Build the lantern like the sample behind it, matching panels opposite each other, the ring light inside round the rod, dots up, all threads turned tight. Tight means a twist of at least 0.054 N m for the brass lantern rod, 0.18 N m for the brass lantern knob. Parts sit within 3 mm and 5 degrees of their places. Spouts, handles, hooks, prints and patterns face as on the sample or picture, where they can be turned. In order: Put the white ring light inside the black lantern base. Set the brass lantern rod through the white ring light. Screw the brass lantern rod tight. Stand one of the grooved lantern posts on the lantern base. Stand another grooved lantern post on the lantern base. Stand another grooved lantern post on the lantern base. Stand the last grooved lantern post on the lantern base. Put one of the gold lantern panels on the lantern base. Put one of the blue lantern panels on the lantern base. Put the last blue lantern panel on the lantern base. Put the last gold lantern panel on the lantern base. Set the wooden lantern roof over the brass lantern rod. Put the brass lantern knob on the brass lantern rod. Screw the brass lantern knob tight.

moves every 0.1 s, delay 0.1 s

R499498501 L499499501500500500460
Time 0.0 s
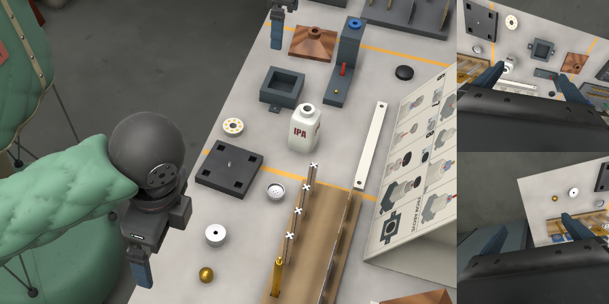C551 R475704370500600501531499595110e360668321 L525713497500600500531500595110e504677620

L498501500500498500460
L495505498500495500460
L491511495500490500471
L487516493500485500500
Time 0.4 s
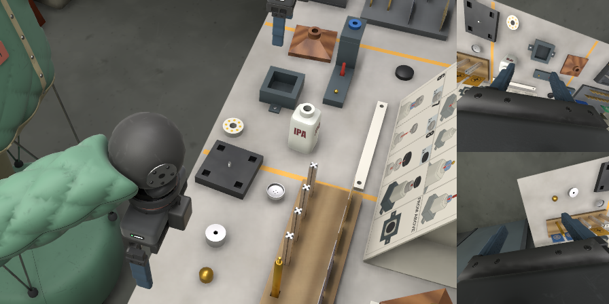C551 R475704370500600501531499595110e360668321 L523716495500600500523500597064e505677619

L485520491500483500500
L485521490499482500500
L484521490499481500500e505503490
L484520491500481500500
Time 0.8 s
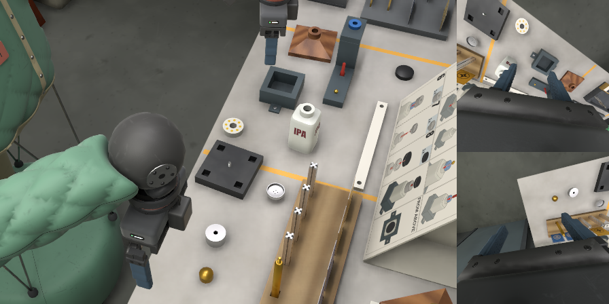C551 R475704370500600501531499595110e360668321 L518725491500600500499500600064e506679617

L484520491500482500500
L484522490500482500500
L484522490500481500500
L484521490499481500500
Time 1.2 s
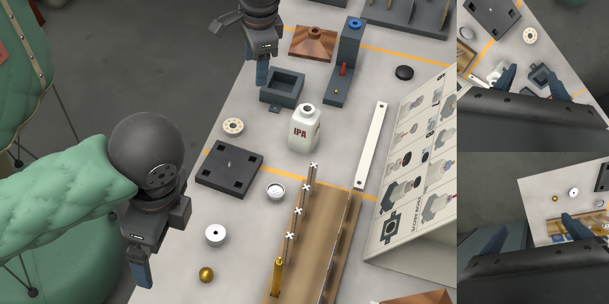C551 R475704370500600501531499595110e360668321 L510735486500600501468499595064e508680612

L484523490499481500500
L484526490500482500500e507506485
L485529491500483500500
L487531492500485500500
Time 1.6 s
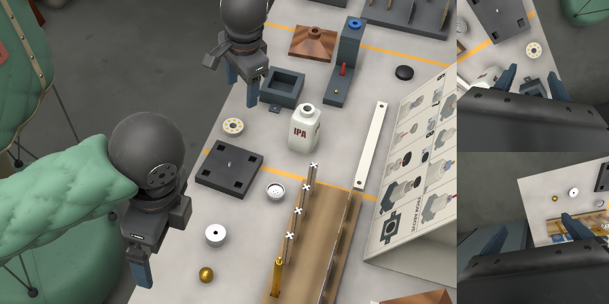C551 R475704370500600501531499595110e360668321 L505746482500600500446500584064e510682608

L490529495499489500500
L496520499
L499510501
R499498502 L499503501500500500500
